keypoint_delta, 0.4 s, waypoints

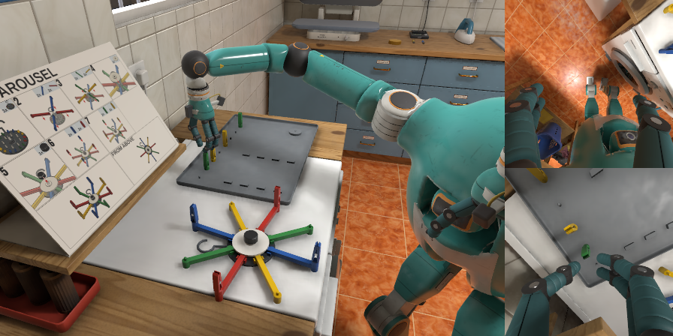R -145 494 908, 2 100 0, 70 -1 -71, 23, tips 0 -21 145, 12 20 146, -12 19 146. L 326 383 354, 0 100 0, -51 0 86, 126, tips 0 75 145, 12 -74 147, -12 -74 147. Base. Camera 589, 0 54 84, 100 1 0

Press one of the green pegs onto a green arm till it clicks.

R497509506495501503501501496t500500500i500500500m500500500 L500500500 B500500500
